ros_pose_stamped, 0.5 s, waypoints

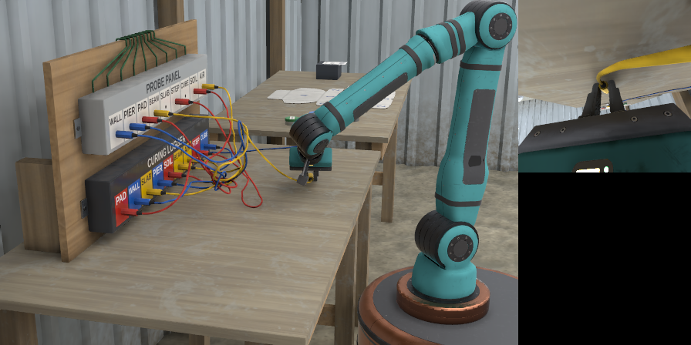R 441 -29 18, -6 -70 -72, 100 -9 0, 15. Camera 594 1914 637, -1 -95 -30, -100 1 -1
pose: {position: {x: 0.4409, y: -0.0292, z: 0.0183}, orientation: {x: 0.683, y: 0.626, z: -0.278, w: 0.254}}
gripper: {position: 0.0149}

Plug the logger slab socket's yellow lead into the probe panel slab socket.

pose: {position: {x: 0.4668, y: 0.0143, z: 0.1277}, orientation: {x: 0.571, y: 0.724, z: -0.239, w: 0.305}}
gripper: {position: 0.0071}
